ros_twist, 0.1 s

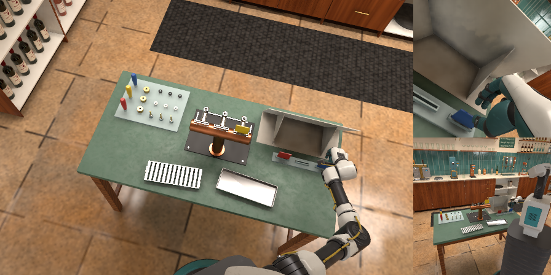R 346 -753 98, 8 -7 -99, 76 -64 11, 16, tips 15 31 124, 23 62 125, 6 63 125, -10 40 66, -21 39 60. Base. Camera 63 122 1552, 38 -24 -89, -43 -90 6

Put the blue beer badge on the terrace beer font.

twist: {linear: {x: -0.009, y: -0.002, z: -0.079}, angular: {x: 0.00, y: 0.00, z: 0.00}}
gripper: {position: 0.017}
thumb: {thumb_x: 0.000, thumb_y: 0.000, thumb_z: 0.000}
index: {index_x: 0.000, index_y: 0.000, index_z: 0.000}
middle: {middle_x: 0.000, middle_y: 0.000, middle_z: 0.000}
ring: {ring_x: 0.000, ring_y: 0.000, ring_z: 0.000}
little: {little_x: 0.000, little_y: 0.000, little_z: 0.000}
cmd_vel: {linear: {x: 0.000, y: 0.000}, angular: {z: 0.00}}
